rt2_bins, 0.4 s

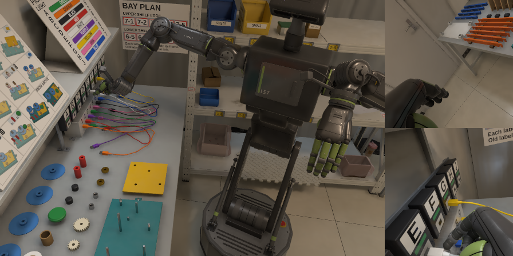R 194 -811 130, 26 -74 -62, -93 -37 4, 7, tips 15 31 124, 16 63 126, 7 44 70, -10 41 61, -22 39 56. L 461 176 372, 0 0 -100, -100 0 0, 96, tips 15 12 123, 21 -106 124, 4 -106 125, -13 -107 122, -28 -104 102. Base. Camera 1153 124 889, -73 -32 -60, -44 90 6

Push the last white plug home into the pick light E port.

0 128 129 128 128 128 128 249 128 131 129 128 124 129 128 128 131 128 128 132 129 128 131 128 128 128 128 128 128 0 128 128 128 128 128 128 128 128 128 128 128 128 128 128 128 128 128 128
